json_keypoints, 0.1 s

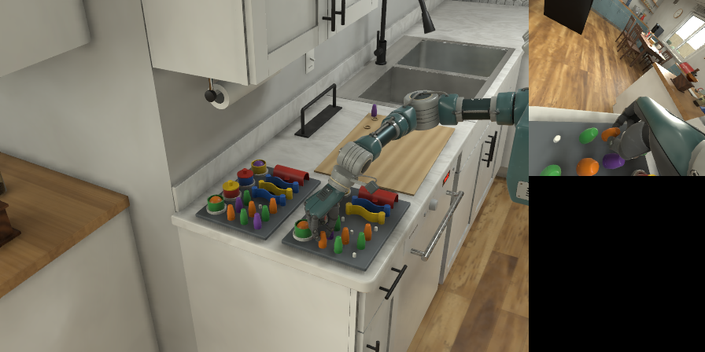R 507 283 53, 1 2 -100, 50 87 2, 6, tips 15 32 124, 16 60 125, 7 45 63, -10 43 56, -22 41 51. Base. Camera -31 1332 955, 48 -71 -52, -84 -53 -5
{"arm": {"points": [505.0, 281.3, 173.1, 500.1, 272.0, 52.8, 512.9, 294.3, 53.3], "thumb": [15.1, 31.6, 124.3], "index": [15.6, 59.8, 125.2], "middle": [6.6, 44.9, 63.1], "ring": [-9.9, 43.2, 56.1], "little": [-21.7, 41.3, 51.1]}, "base": [0.0, 0.0, 0.000]}

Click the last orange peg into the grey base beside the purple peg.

{"arm": {"points": [505.3, 281.5, 169.9, 501.7, 274.2, 49.7, 511.6, 291.5, 50.0], "thumb": [15.1, 30.7, 124.3], "index": [15.6, 58.8, 125.2], "middle": [6.6, 45.0, 63.1], "ring": [-10.0, 43.4, 56.0], "little": [-21.3, 41.3, 51.1]}}
